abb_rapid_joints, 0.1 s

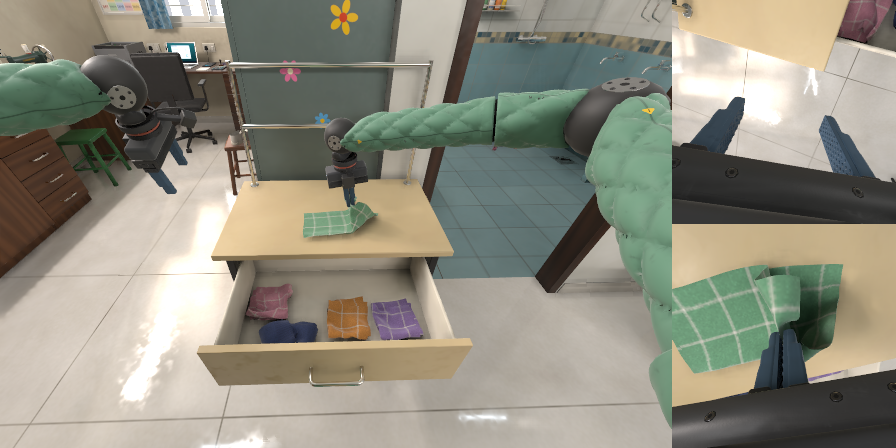R joints 100 24 -109 91 -86 82 -121, 830 -40 887, 2 -15 -99, 10 -98 15, 2. L joints 118 68 -109 120 88 -80 -37, 704 372 1051, 30 1 -96, -95 -3 -30, 78. Torso joints 592. Base. Head 0 39. Camera 149 3 1362, 77 0 -64, 0 -100 0
T_ROB_R: MoveAbsJ [100.3,24.2,-108.9,91.1,-85.6,82.2,-120.7], vmax, fine, tool0;
T_ROB_R: g_MoveTo 1.9;
T_ROB_L: MoveAbsJ [118.1,67.7,-109.5,120.0,88.0,-80.0,-36.5], vmax, fine, tool0;
T_ROB_L: g_MoveTo 78.3;
Set_torso [592.4];
Set_base [0.0,0.0,0.0];
Set_head [0.1,39.0];

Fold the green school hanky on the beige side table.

T_ROB_R: MoveAbsJ [101.2,21.8,-109.6,90.2,-85.8,84.6,-119.2], vmax, fine, tool0;
T_ROB_R: g_MoveTo 2.5;
Set_base [-0.1,0.1,0.0];
